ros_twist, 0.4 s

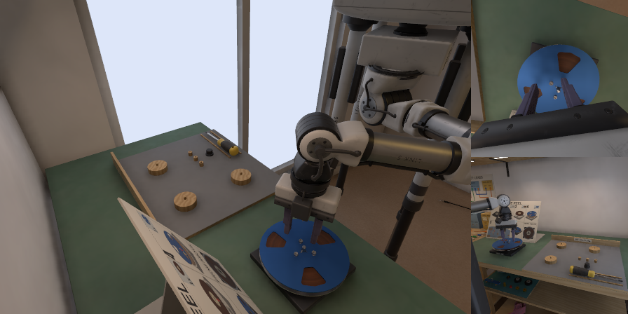R 682 -18 76, -1 -1 -100, -17 98 0, 45. Camera 1074 124 520, -66 -52 -55, -61 79 -1

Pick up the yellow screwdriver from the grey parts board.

twist: {linear: {x: -0.108, y: -0.167, z: 0.072}, angular: {x: -0.37, y: 0.16, z: 0.53}}
gripper: {position: 0.045}
